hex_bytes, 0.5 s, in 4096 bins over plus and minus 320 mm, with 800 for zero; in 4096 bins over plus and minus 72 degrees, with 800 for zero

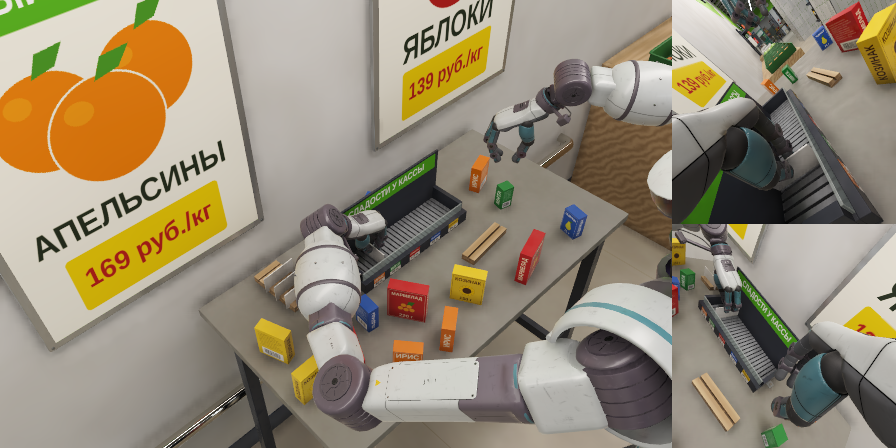R 386 1074 1311, 0 100 0, -94 0 34, 24, tips 21 36 153, 34 80 155, 9 80 154. L 27 1265 1186, 5 96 26, -76 21 -62, 0, tips 22 -50 153, 34 -67 155, 8 -67 154. Base. Camera 1338, -4 70 71, 100 5 0

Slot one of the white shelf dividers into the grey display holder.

800800800800800800CB48008008008008008008008008007FD8158217C8820803FEC800800800800800800800800800800800800
